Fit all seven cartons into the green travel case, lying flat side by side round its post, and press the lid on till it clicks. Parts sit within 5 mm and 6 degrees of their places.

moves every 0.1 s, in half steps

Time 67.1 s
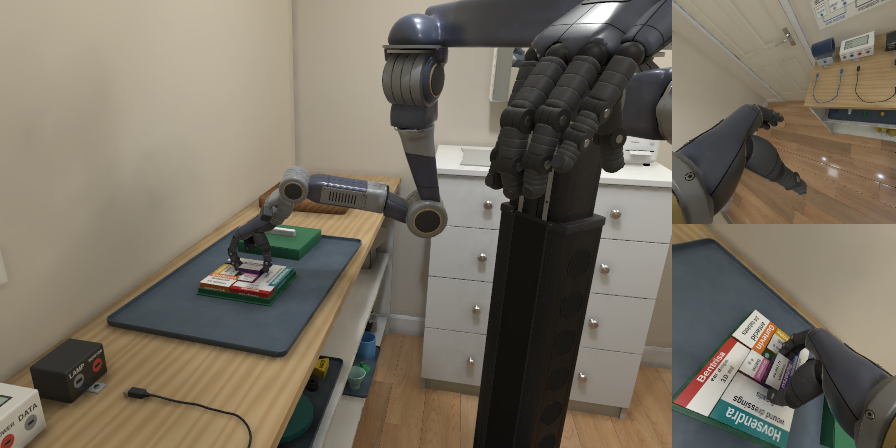C520 R449626523500600501404500529055t515509624i524580625m506579626r490543556l478541551e551590516 L540523339500600500589500546096t515512623i521394624m504394625r487393622l472396602e623521348

R504478516500518500500t500495500i500507500m500508500r500499502l500499502
R507458529498528501500t500497500i500506500r500500504l501497503
R508442544498534501500t500499500r500499504l500498505
R510446550500538500500r500497504l500499503
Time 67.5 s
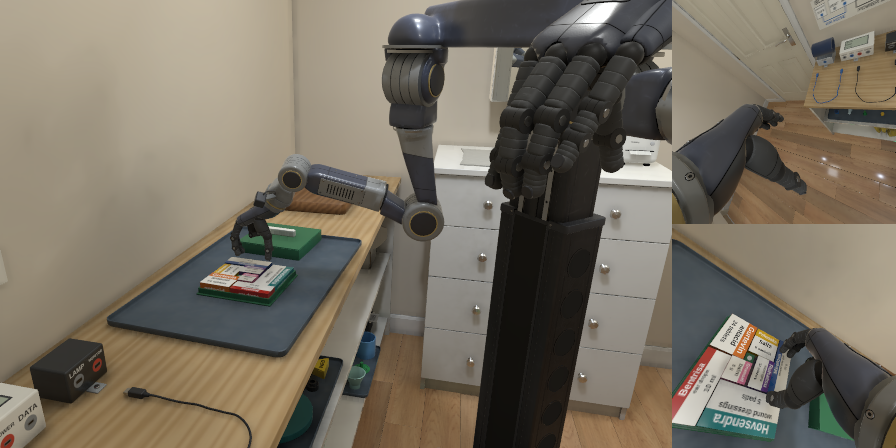C520 R450618528500600501412500547066t515506625i524586625m506587626r490543559l479539554e548591511 L540523339500600500589500546096t515512623i521394624m504394625r487393622l472396602e623521348

R512460553500538500500r500497504l500500502
R512478555500536500500r500499505l501500502
R512492555500536500500
R512500555500538500500r500500502l501500502
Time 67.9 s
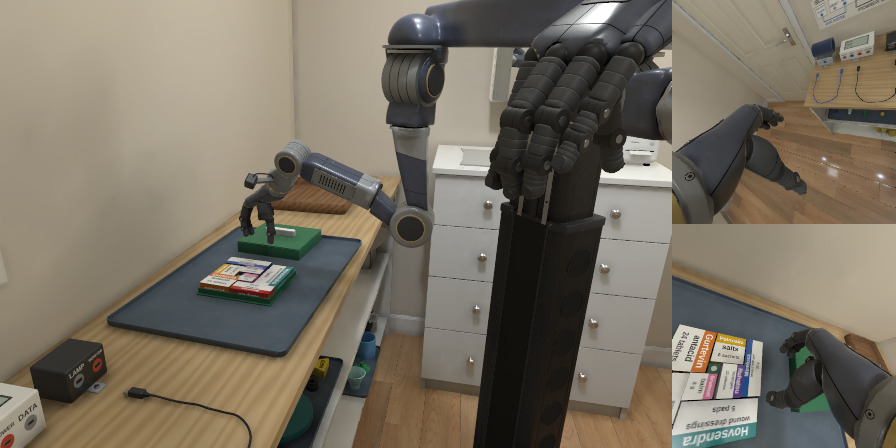C520 R453612540500600500428500570066t515506625i524587625m506587626r490540565l479539557e541592503 L540523339500600500589500546096t515512623i521394624m504394625r487393622l472396602e623521348

R511500556500538500500r500500501l500500502e460496455
R511500556500536500500
R511500551500536500500
R512500555502536499500
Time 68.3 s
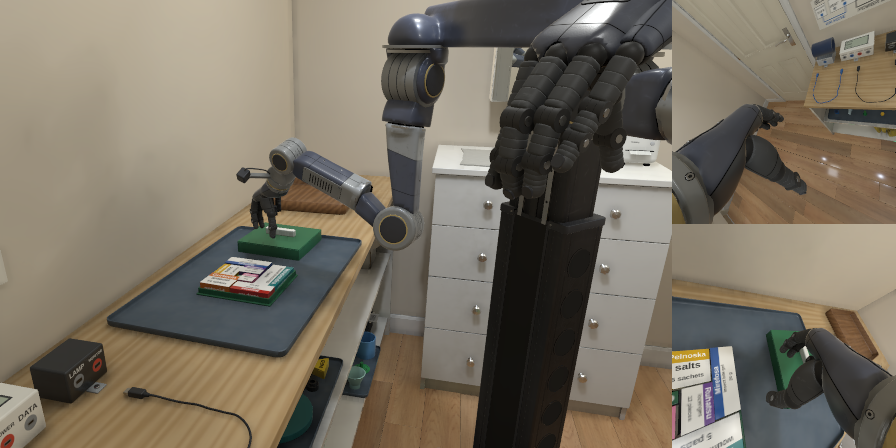C520 R455612551500600500450500587066t515506625i524587625m506587626r490540566l479539559e532591494 L540523339500600500589500546096t515512623i521394624m504394625r488393622l472396602e623521348

R511500556502536499500
R511500556500538500500
R511500556500538500500
R512500555500536500500
